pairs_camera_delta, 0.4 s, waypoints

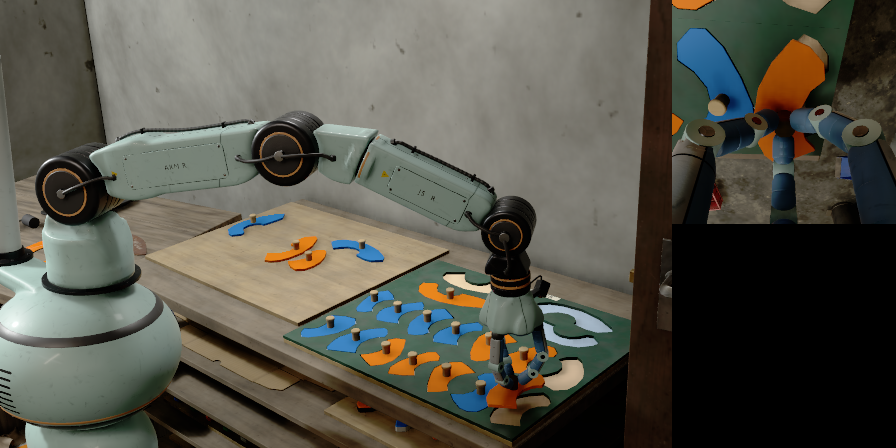R 276 237 1427, 9 93 35, 30 31 -90, 11, tips 0 -13 146, 12 7 146, -12 6 147. Base. Camera 817, -6 -93 -36

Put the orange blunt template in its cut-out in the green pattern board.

position x=+6 y=+12 z=-1 rotation rx=-0.3 ry=+0.2 rz=-0.5 grip=-11 thumb thumb_x=+0 thumb_y=+7 thumb_z=-4 index index_x=-8 index_y=-4 index_z=-4 middle middle_x=+9 middle_y=-5 middle_z=-5 | base forward=+0 left=+1 turn_left=+0.0
